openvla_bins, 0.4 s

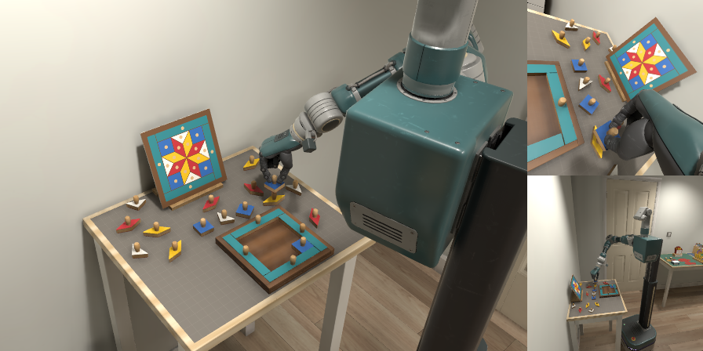R 25 7 1372, -3 79 61, -98 -13 13, 3, tips 15 33 124, 16 56 126, 7 45 65, -10 42 57, -22 41 52. Camera 923, 3 -80 -61

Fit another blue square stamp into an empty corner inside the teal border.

133 167 82 129 147 145 1 128 128 128 128 128 128 128 128 128 128 128 128 128 128 128
